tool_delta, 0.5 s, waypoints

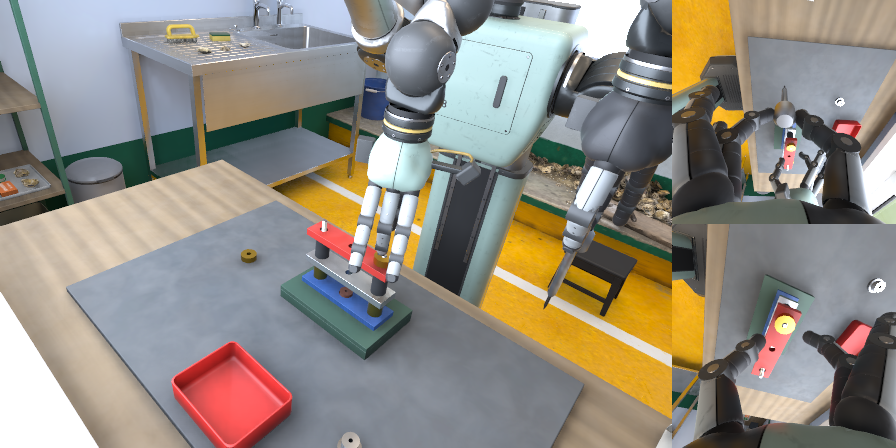R 100 335 507, -1 100 1, -27 1 -96, 43, tips 0 -31 145, 23 100 131, 0 30 147, -23 103 129. L 284 238 391, -1 100 0, -68 -1 -73, 20, tips 0 21 145, 23 -78 145, 0 -17 146, -23 -78 145. Base. Camera 532, 5 54 84, 100 -8 0

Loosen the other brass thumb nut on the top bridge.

R503501502500501505501t500499500i500503497m500500500r500500500 L499500499500500500485t500488496i500499500m500519492r500499500 B500500500
